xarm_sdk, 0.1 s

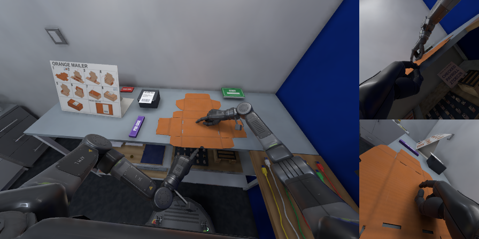R 552 -121 837, 7 30 -95, 21 93 31, 0, tips 32 76 96, 29 114 120, 5 40 64, -10 37 59, -22 38 54. L 326 -20 813, 59 -27 -76, -70 31 -65, 0, tips 33 -78 95, 28 -110 121, 6 -40 64, -10 -38 59, -22 -38 55. Base. Head 5 47. Camera 81 6 1405, 66 6 -75, 9 -100 0
right.set_servo_cartesian([551.9, -121.0, 836.8, 162.0, -0.1, 167.0])
right.set_gripper_position(0)
right.move_thumb(32.3, 76.4, 95.7)
right.move_index(29.3, 114.3, 119.6)
right.move_middle(5.5, 40.2, 64.3)
right.move_ring(-10.0, 37.5, 58.6)
right.move_little(-22.3, 37.6, 54.3)
left.set_servo_cartesian([326.2, -20.0, 812.7, -139.7, -0.2, -114.5])
left.set_gripper_position(0)
left.move_thumb(32.8, -77.7, 94.7)
left.move_index(28.5, -110.2, 121.3)
left.move_middle(5.6, -39.8, 63.6)
left.move_ring(-9.6, -38.0, 58.8)
left.move_little(-22.1, -37.7, 54.5)
base.move(0.0, 0.0, 0.0)
head.move(4.9, 47.0)

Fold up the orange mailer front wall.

right.set_servo_cartesian([544.8, -124.7, 822.8, 165.0, -0.1, 167.8])
right.move_thumb(32.3, 77.4, 95.7)
right.move_index(29.3, 86.3, 126.6)
right.move_middle(5.5, 40.2, 64.4)
right.move_ring(-10.1, 37.7, 58.8)
right.move_little(-22.0, 37.8, 54.5)
left.set_servo_cartesian([327.8, -19.1, 805.4, -139.8, -0.2, -115.1])
left.move_thumb(33.5, -78.4, 94.2)
left.move_index(28.5, -110.0, 121.3)
left.move_middle(5.6, -40.0, 64.0)
left.move_ring(-9.5, -37.5, 59.2)
left.move_little(-21.8, -37.9, 54.9)
base.move(0.1, 0.0, 0.0)
head.move(4.8, 47.0)
